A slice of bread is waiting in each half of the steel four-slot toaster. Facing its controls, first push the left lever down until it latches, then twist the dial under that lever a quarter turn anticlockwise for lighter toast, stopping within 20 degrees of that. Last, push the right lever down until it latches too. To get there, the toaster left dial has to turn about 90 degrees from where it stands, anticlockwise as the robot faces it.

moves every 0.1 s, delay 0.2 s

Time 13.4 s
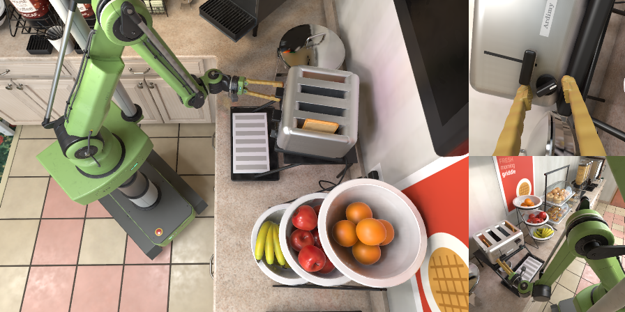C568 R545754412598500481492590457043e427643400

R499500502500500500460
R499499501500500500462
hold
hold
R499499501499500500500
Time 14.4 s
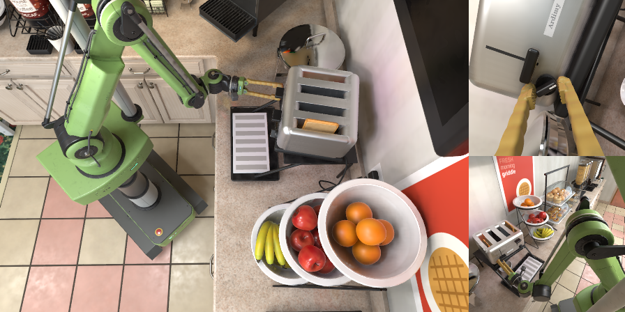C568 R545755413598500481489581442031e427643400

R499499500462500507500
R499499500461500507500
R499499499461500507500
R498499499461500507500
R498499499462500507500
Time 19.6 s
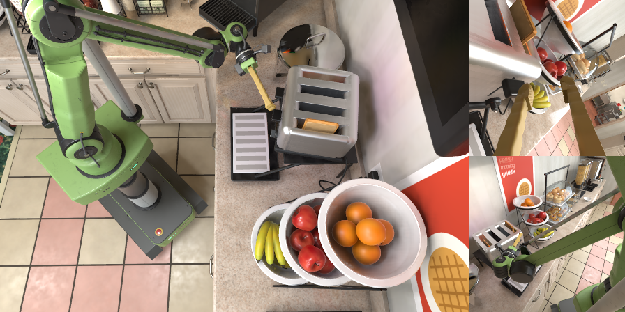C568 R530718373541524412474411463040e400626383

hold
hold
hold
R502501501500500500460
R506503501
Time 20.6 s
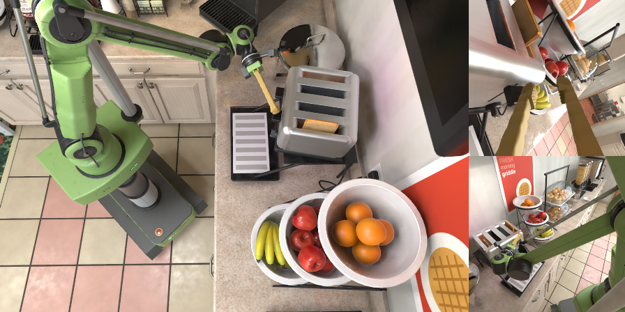C568 R534722371541524412474410464021e405628385

R499522501
R499524501
R499523501
R500519501
R500515500
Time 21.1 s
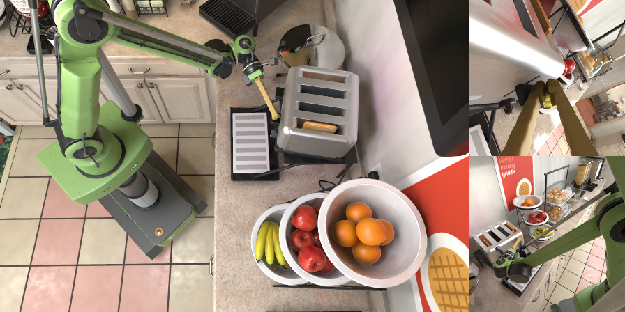C568 R535733371541524412474410464000e413632389

R500512500
R500510500
R500508500
R500507500
R500506500
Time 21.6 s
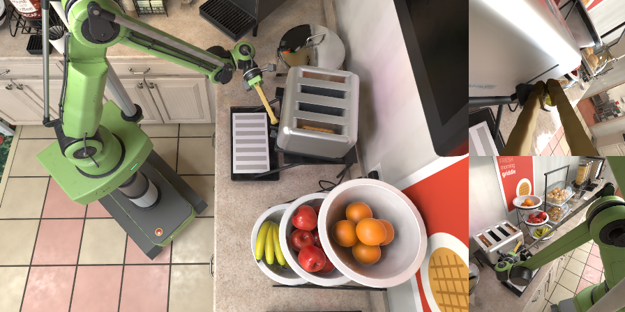C568 R535739371541524412474410464000e416634390

R499504501
R498498501
R495491502
R484487504
R476486505
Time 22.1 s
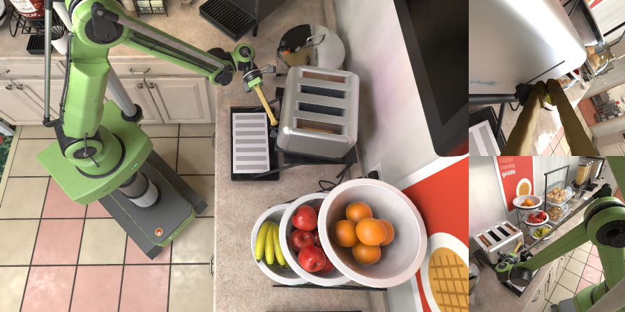C568 R535740371541524412474411463000e416634390

R481491504
hold
hold
R499499502
hold
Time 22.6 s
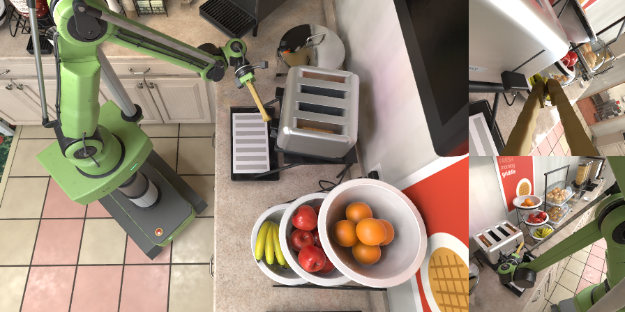C568 R528736373541524412475411463000e410631389

hold
R500499501
hold
R499499502
R499499502
hold
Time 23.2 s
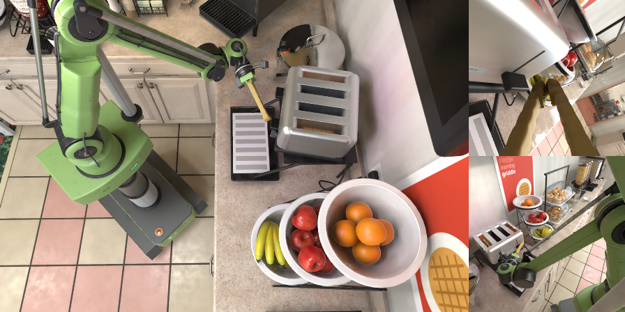C568 R528736373541524412474411463000e410631389

hold
R493499503500500500540
R486498506500500500540
R477498510500500500540
R471498513500500500540
R468499516499500500540
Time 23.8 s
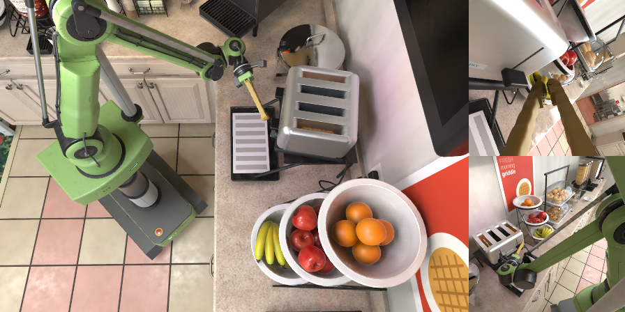C568 R524736374541524412475411463009e407630389

R469499517499501500540
R474500517500501500540
R478501515501501500540
R484501511500500500540
R490500508500500500538
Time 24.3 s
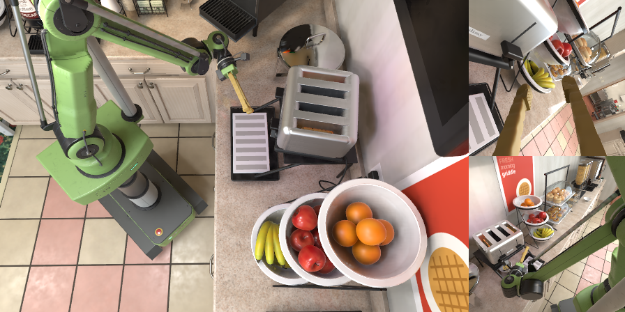C568 R510736382541524412474410464053e400628391

R495499505
hold
hold
hold
hold
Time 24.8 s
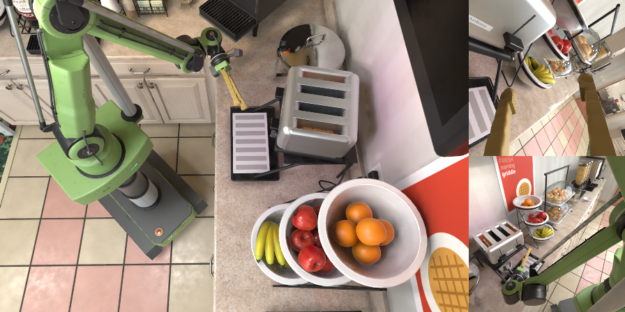C568 R506736385541524412474411463096e399627391

hold
hold
hold
hold
R499500501
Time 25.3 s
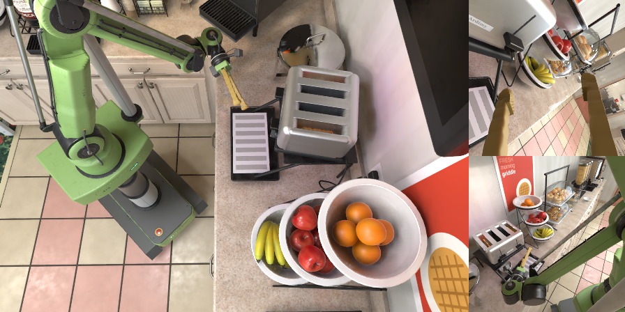C568 R506736385541524412474411463096e399627391

hold
hold
hold
hold
hold
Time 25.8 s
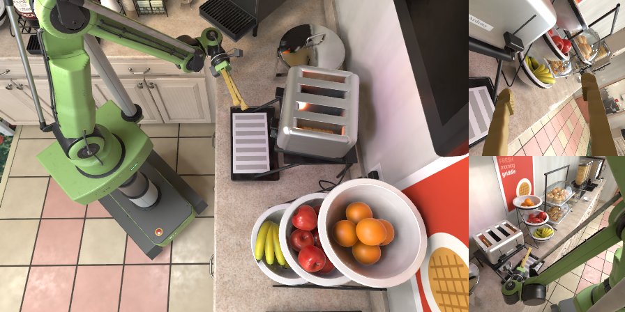C568 R506736385541524412474411463096e399627391

hold
hold
hold
hold
